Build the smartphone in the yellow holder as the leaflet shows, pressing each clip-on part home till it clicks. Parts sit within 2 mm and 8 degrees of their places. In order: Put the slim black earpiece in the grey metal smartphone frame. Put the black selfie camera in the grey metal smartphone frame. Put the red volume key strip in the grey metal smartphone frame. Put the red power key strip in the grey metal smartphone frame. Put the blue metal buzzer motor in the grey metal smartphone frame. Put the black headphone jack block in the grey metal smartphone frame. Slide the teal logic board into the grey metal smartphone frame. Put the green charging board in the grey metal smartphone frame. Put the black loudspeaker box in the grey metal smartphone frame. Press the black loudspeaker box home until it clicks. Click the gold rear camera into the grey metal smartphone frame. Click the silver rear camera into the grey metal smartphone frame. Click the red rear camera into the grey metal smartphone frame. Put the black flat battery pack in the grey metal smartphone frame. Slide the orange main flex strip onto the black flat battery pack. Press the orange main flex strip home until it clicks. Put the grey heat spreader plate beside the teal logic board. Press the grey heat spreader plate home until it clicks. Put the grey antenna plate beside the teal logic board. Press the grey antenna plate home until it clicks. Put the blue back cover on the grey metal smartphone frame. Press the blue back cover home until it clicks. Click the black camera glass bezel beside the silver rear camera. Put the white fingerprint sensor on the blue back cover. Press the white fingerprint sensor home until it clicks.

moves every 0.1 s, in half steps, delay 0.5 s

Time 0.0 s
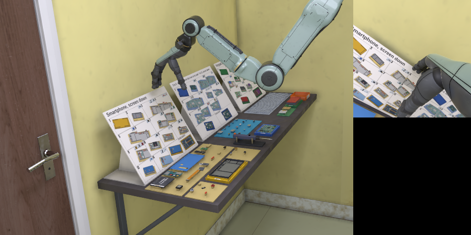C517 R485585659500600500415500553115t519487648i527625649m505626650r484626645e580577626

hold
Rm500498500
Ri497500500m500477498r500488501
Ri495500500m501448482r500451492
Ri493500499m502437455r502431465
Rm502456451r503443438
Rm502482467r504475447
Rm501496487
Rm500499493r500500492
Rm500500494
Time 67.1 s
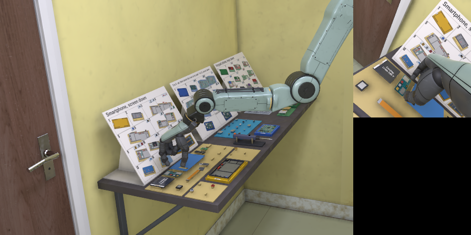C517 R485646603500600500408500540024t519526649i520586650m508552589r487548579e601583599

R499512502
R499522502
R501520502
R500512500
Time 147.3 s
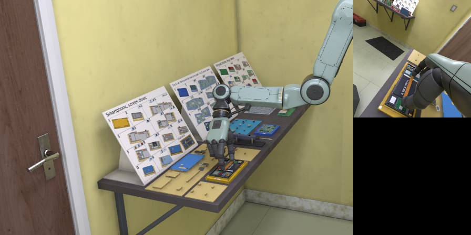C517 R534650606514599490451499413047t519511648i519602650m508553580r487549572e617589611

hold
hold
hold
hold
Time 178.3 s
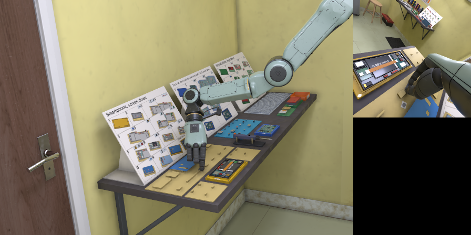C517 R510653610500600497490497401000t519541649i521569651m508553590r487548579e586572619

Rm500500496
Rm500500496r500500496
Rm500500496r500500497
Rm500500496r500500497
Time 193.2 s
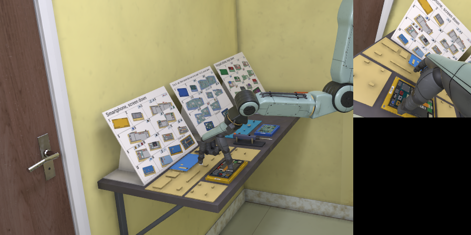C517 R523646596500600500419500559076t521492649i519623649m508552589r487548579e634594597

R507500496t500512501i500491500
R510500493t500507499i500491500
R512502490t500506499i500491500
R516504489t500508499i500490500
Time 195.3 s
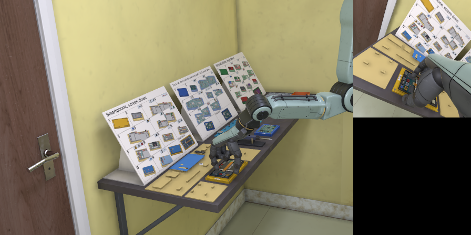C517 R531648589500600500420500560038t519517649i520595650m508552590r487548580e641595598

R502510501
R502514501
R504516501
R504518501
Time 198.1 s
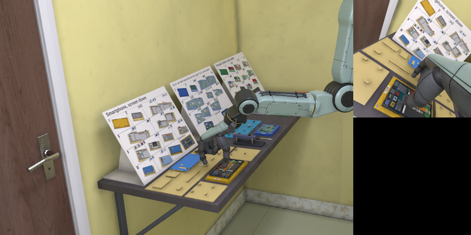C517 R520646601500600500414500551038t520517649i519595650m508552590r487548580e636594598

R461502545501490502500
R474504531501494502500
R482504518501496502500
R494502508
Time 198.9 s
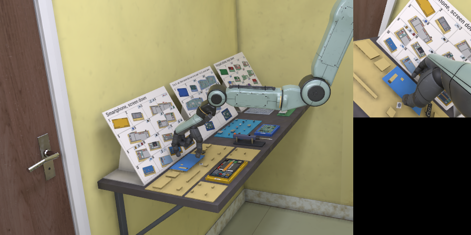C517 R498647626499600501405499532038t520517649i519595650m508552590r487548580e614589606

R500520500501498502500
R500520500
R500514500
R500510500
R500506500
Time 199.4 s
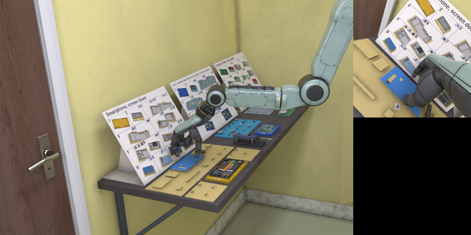C517 R498647627498600501405498532038t520517649i519595650m508552590r487548580e613588606

R500504500
hold
hold
Rt500501500i500498500
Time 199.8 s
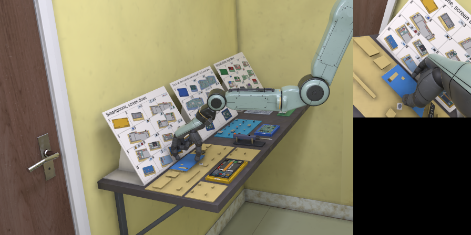C517 R497651627498600501405497531038t520517649i519595650m508552590r487548580e614589606

Rt500505500i500495500
hold
Ri500495500
R500502500t500499500i500495500
Rt500502500i500497500
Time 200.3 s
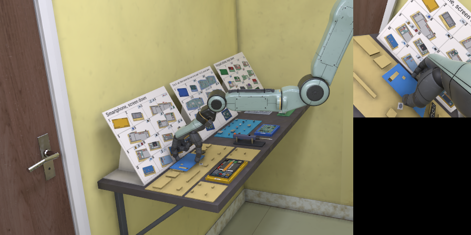C517 R497652627497600501405497531038t520517649i519596650m508552590r487548580e613588606

Rt500507499i501494499m500500497r500500497
Rt500508499i501493499m500499496r500500496
Rm500500496
Rm500500496r500500497
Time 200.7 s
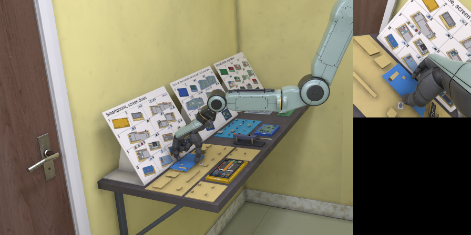C517 R497652627497600501405497531035t519518649i519591650m508552590r487548580e613588606

Rm500500496r500500497
Rm500500496r500500497
Rm500500496r500501497
R500500500m500500496r500501497
R502492499
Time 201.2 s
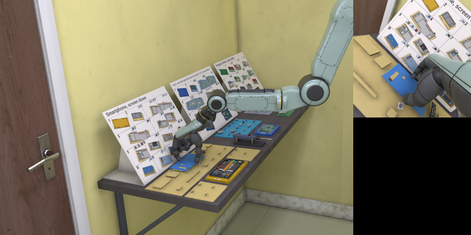C517 R498652627497600501405497531034t519519649i519591650m508552585r487548576e614589606

R505484496m500501497r500501497
R521478485
R538478474
R556482463499500498500m500501499r500502498
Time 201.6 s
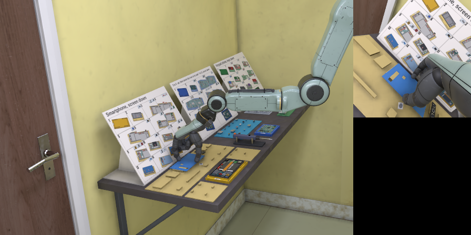C517 R498652627497600501405497531034t519519649i519591650m508552580r487549572e614589606

R570486454
R576492448
R578496446499500498500
R574500449499500496500
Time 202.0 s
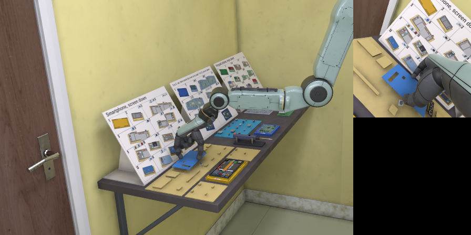C517 R501648625497600501405497531034t519519649i519591650m508553576r487550569e616590605

R568504455
R554506463
R543508470
R529510479
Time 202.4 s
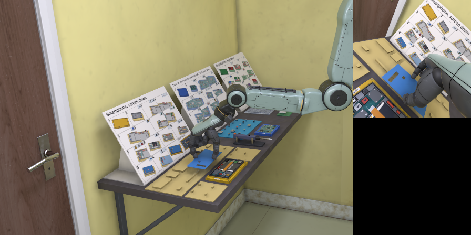C517 R516645615498600501405497531035t519519649i519591650m508554576r487552567e631593601

R517510487
hold
R502502499
R500500500499500498500
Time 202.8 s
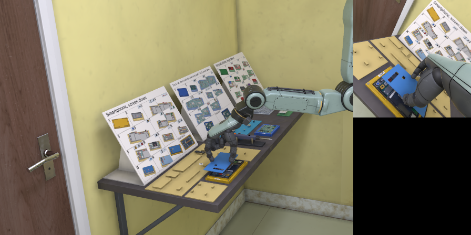C517 R530646605499600501405498531035t519519649i519591650m508554576r487552567e645595600

hold
hold
R500504500498500501500
R501508502494502502500
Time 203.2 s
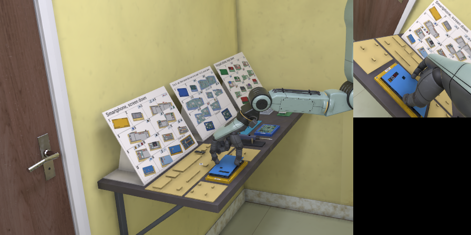C517 R533648603499600501405499531035t519519649i519591650m508554576r487552567e650595600

R501508502494502500500
R498506501494500502500
hold
R500502500
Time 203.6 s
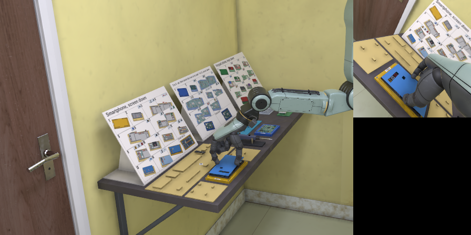C517 R533648603500600500405500531035t519519649i519591650m508554576r487552567e649595600

hold
hold
hold
Ri501494499m500500501r500499501
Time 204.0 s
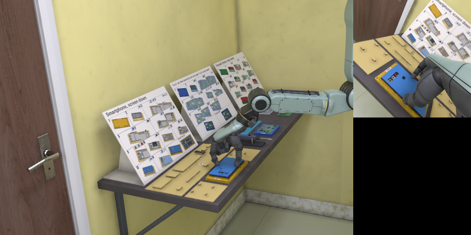C517 R533650603499600496405500532035t519519649i519591650m508554576r487552567e650595600

Rt501503500i500499500m500499506r500498505
Rt501499500i500503500m500501509r500498507
Rt501498500i500505500m500499511r500496509
R500500500t501497500i500505500m500499508r500498508
hold
Rt500499500
hold
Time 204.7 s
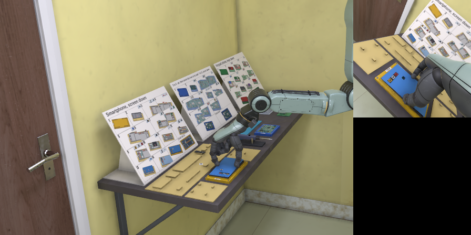C517 R533650603499600496405500532034t519519649i519591650m508554578r487551569e650595600

hold
hold
R500494500
R500486500
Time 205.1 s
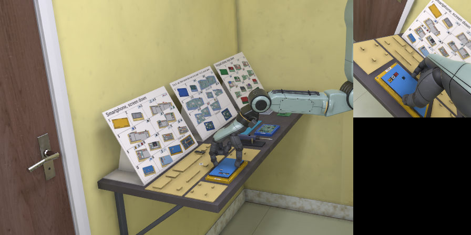C517 R533650603499600496405500532039t520517649i519596650m508553589r487548579e650595600

R499490498506500498500
R499498496508500500500
R499500496506500500500
R502500499
hold
Rt500502500i500498500
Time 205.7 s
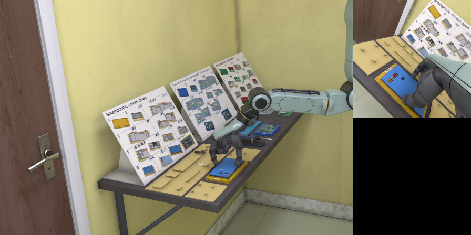C517 R533648603499600497405500532039t519516649i519596650m508553589r487548580e650595600

Rt500505500i500495500
Rt500505500i500495500
Rt500504500i500495500
Rt500504500i500496500
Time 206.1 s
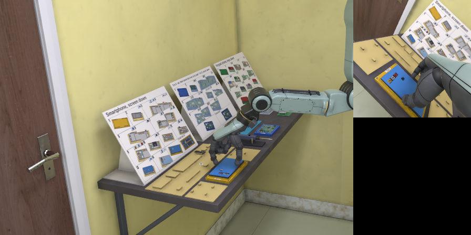C517 R533648603499600501405499532039t519516649i519596650m508553589r487548580e650595600

hold
Rt500503500i500496500m500500499r500500499
Rt500499500i500499500m500500501r500500501
Rt500501500i500498500m500500501r500500501
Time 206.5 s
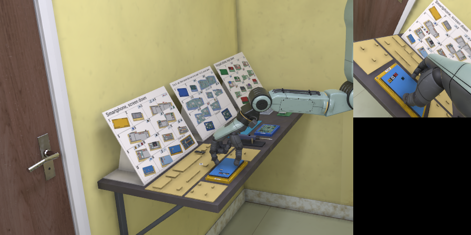C517 R533648603499600501405499532032t520521649i519591650m508553589r487548580e650595600

Ri500501500
Rt500501500
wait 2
R500504500
R500508500
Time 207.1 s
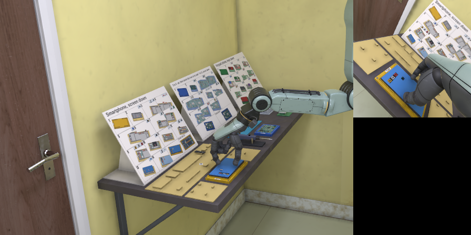C517 R533648603499600501405499532026t519524649i520587650m508552590r487548580e650595600

R500506500
R500504500
R500506500
R500510500
R502514501
R502518501
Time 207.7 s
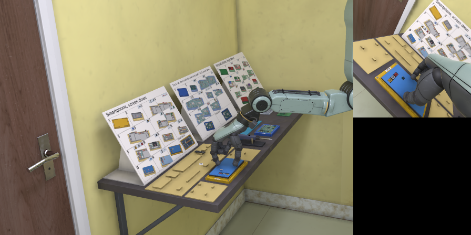C517 R533649603499600501405499532027t519524649i520588650m508553590r487548580e650595600

R504522501
R504526501
R504526501
R504524501
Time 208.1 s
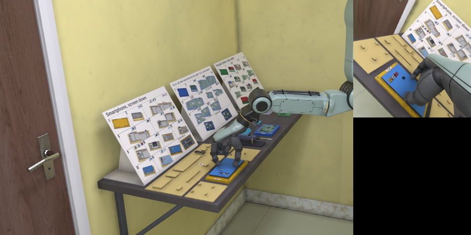C517 R533649603499600501405499532027t519524649i520588650m508553590r487548580e650595600

R502518501t501502500i500497500m500500499r500500499
R502510501t501506499i501493499m500500496r500500497
R502504499t501508499i501492499r500500496
R500498500m500500496r500500496
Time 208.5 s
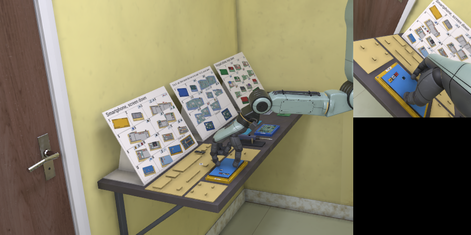C517 R533650603499600500405499531027t519524648i520588650m508553590r487548580e650595600

R500492500t500504500i500498500m500500496r500500496
R500488500t500495501i499507501m500500503r500500504
Rt500493501m500500503r500500505
Rt500495501
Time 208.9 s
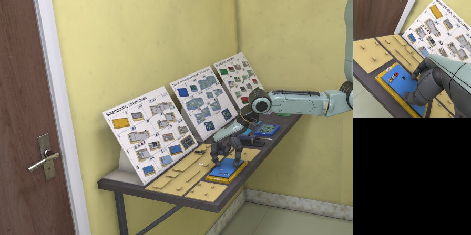C517 R533650603499600500405499532026t519524648i520587650m508553588r487548579e649595600

Rm499500503
hold
R499498502t500503500i500498500
R495496510500502500500t500506500i500495500
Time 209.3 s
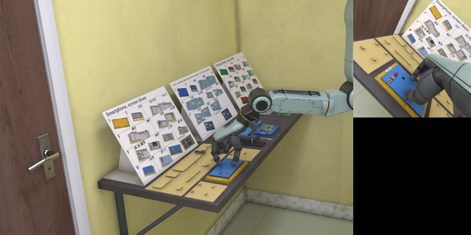C517 R533648603499600501405499532019t520530648i520583649m508552585r487548576e650595600

R490492522t500506500
R483492541500504500500t500505500i500495500
R475492557501506502500t500502499m500500499
R465494573501508502500t500506499i501493499m500500497r500500497
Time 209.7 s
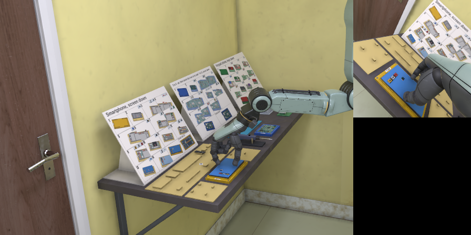C517 R533648603499600501405499532026t520525649i520588650m508552589r487548580e650595600

R459496587501510502500t500499500i500499500m500501500r500501500
R457496594501510502500t500502500i500497499m500500501r500501500
R457498594502510501500t500498500i500501500m500500502r500500502
R458500592502510501500t500499500
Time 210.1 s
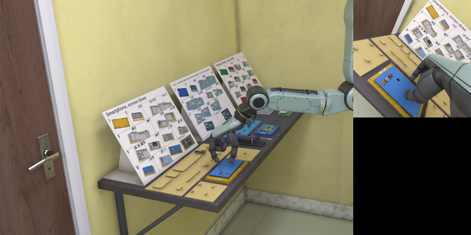C517 R531647608499600501406499533018t520531649i520583650m508552590r487548580e647595600

R462500584502510501500
R469500570502508501500
R474502554502506499500
R482504537
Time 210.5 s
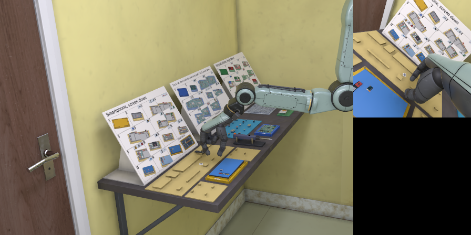C517 R522646626498600500408498539014t520533648i520580650m508552589r487549579e638594602

R488504524501502502500
R495502512501502502500
hold
hold
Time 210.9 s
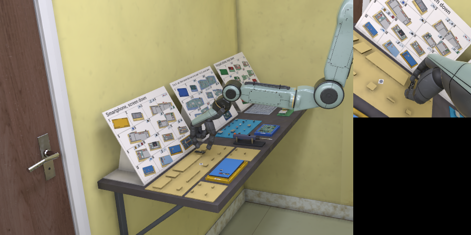C517 R514646644498600501411497545014t520533648i521580650m508552589r487549580e626592607

hold
R500512500
R500520500
R500520500
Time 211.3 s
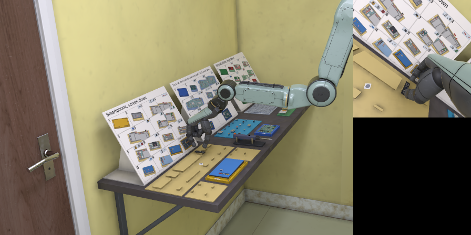C517 R511647650498600501412497547014t520533648i521580650m508552589r487549580e622591609

R500514500
R500508500
R500506500
R500504500
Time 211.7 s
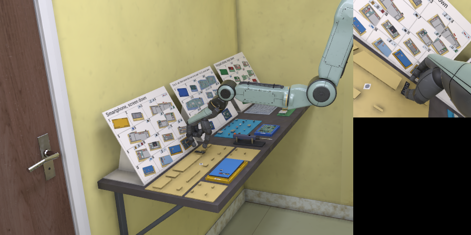C517 R511648650497600501412497547014t520533648i521580650m508552589r487549580e622591609

R500502500
hold
Rt500504499i500497499m500500499r500500498
Rt500508499i500493499m500500496r500500496
